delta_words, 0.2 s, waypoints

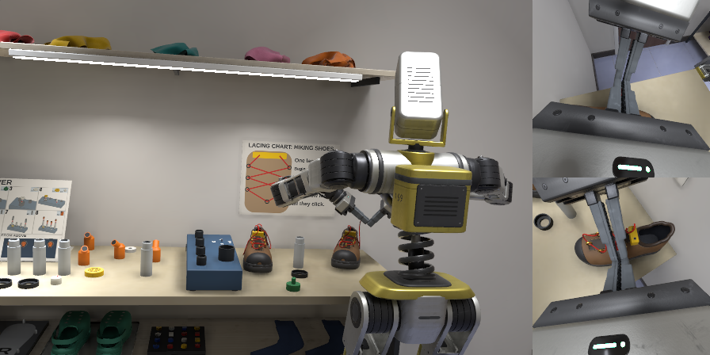R 419 389 1843, -57 77 28, 23 -17 96, 4. L 397 380 1847, 79 61 -8, -23 17 -96, 4. Base. Camera 554, 1 13 99, 100 -6 0

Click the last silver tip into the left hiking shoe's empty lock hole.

R right 0 tipaway 0 close 4 L left 1 up 1 tipaway 0 close 3 B500500500
